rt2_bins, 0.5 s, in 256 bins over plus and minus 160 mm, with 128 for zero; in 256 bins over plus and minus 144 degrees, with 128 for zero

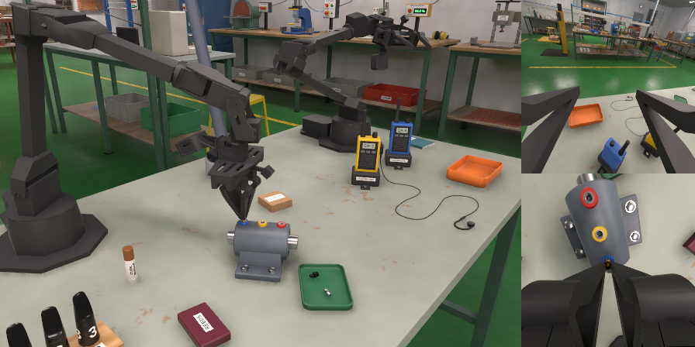R 352 -211 895, 0 0 -100, 49 -87 0, 6. L 258 477 1121, 94 -23 -25, -21 -97 8, 66. Camera 878 -609 1250, -70 59 -39, 65 76 0

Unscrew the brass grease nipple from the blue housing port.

0 128 128 128 128 128 123 174 128 128 128 128 128 128 0
